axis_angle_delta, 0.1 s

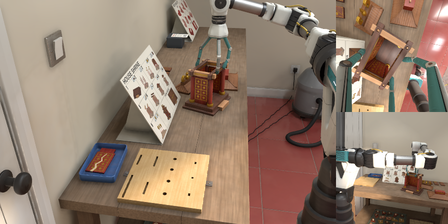R 434 -498 170, 0 0 -100, -95 31 0, 106, tips 0 -95 200, 37 20 199, -37 20 200. Base. Camera 334 907 724, 20 -85 -49, -98 -22 -2

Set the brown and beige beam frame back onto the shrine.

position: 0.1 0.0 -0.6; rotation: -0.03 -1.00 0.02 0.2; gripper: 9.1; thumb: 0.0 1.1 0.3; index: -0.3 -0.7 -0.1; middle: 0.3 -0.8 -0.1
